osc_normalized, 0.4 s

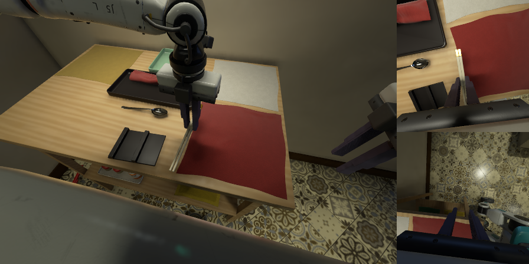R 372 -269 98, 0 0 -100, -100 0 0, 36. L 404 107 76, -1 0 -100, -6 -100 0, 15. Base. Head 14 54. Camera 141 18 424, 56 14 -81, 25 -97 0

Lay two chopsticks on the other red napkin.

[0.000, 0.000, 0.000, 0.000, 0.000, 0.000, 0.44, 0.031, -0.172, -0.023, -0.007, -0.004, -0.392, 0.92, 0.000, 0.000, 0.000, 0.000, 0.000]
